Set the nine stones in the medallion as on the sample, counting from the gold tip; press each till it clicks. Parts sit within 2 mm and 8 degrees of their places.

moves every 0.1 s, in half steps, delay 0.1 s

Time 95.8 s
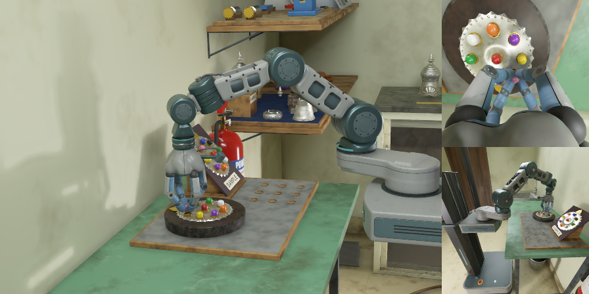C516 R473650651500600500415500448011t500486657i514500657m500516658r484500657e540562666

R500516500
R500516500
R499516498
R499518498
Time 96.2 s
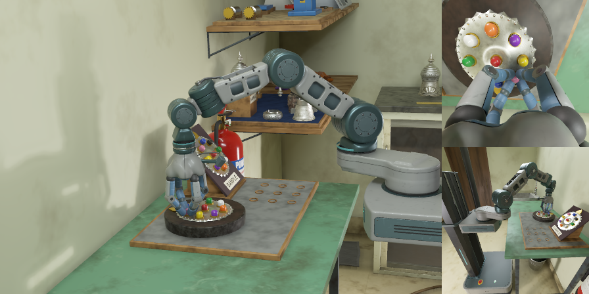C516 R473652651500600500415500448011t500486657i514500657m500516657r484500657e539563666

R500518500
hold
hold
R499504498t500510495i486500492m500484492r514500492
R501490497t500500501i500500501m500501500r500500501
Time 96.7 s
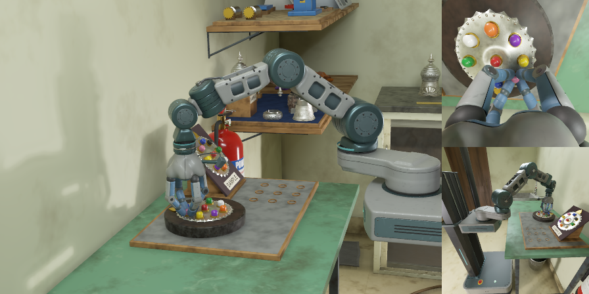C516 R473652652499600500415499448011t500486657i514500657m500516657r484500657e539563667

R503478498t500498500i502500500m500502500r498500500
R508464497t500496500i504500500m500504500r496500500
R522450498t500491499i508500499m500507499r492500499
R540444500t500492500i508500500m500506500r494500500
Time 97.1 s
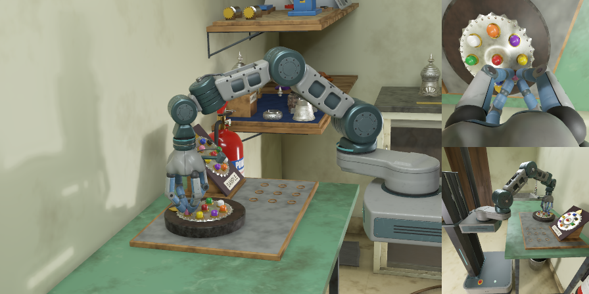C516 R474647651500600500415500447018t500482658i517500657m500519658r481500657e542559667

R559436500
R575434499m500502500
R586438497e579456523
R589442497
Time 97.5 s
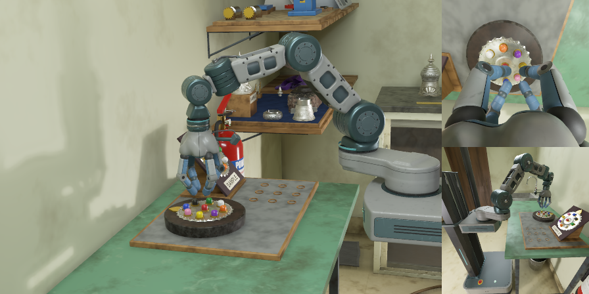C516 R487634651499600500415499448029t500476657i524500657m500524657r476500657e557549671

R581452500
R565464498
R546478497
R529486500
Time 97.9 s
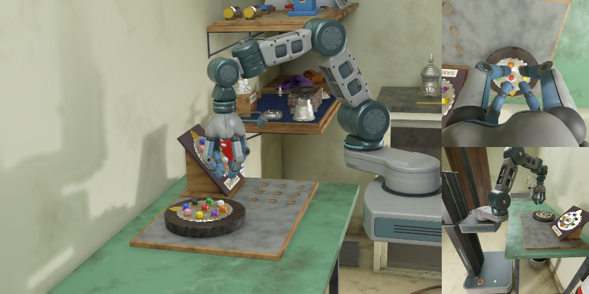C516 R501625650499600500415499448030t500476658i524500657m500524657r476500657e568544674

R514494500
hold
hold
hold
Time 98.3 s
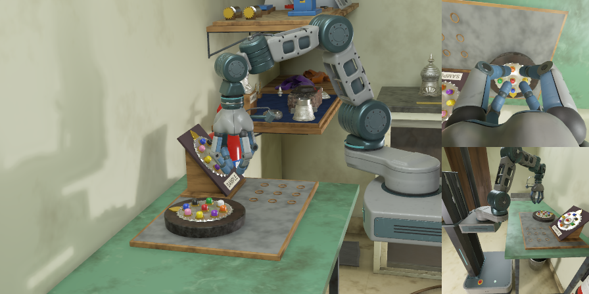C516 R505624650500600500415500448030t500476658i524500657m500524657r476500657e571543675

hold
hold
hold
hold
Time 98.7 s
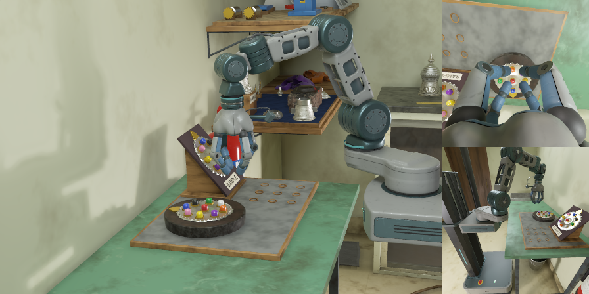C516 R505624650500600500415500448030t500476658i524500657m500524657r476500657e571543675

hold
hold
hold
hold
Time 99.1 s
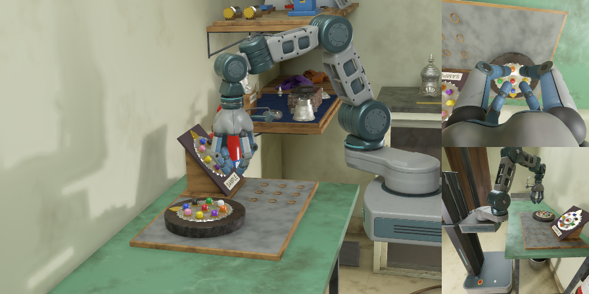C516 R505624650500600500415500448030t500476658i524500657m500524657r476500657e571543675

done
